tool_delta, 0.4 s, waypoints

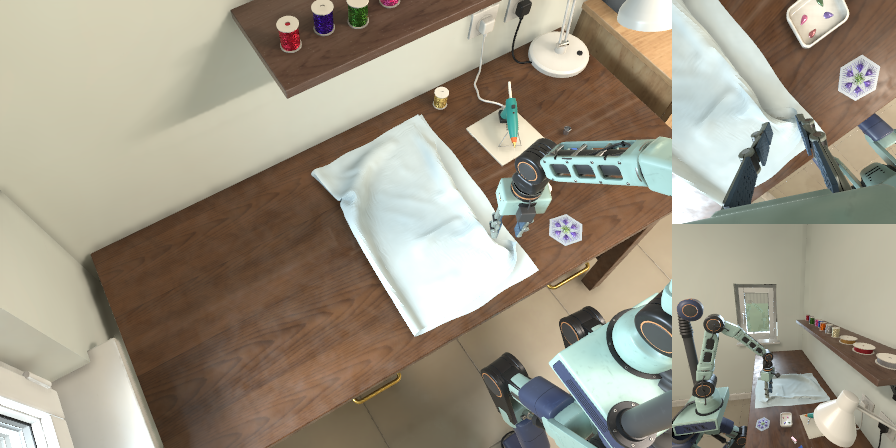R 335 1200 620, 0 100 1, 100 0 3, 43. Camera 1285, -5 88 47, 100 5 0

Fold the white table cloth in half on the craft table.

R487511511499499500500
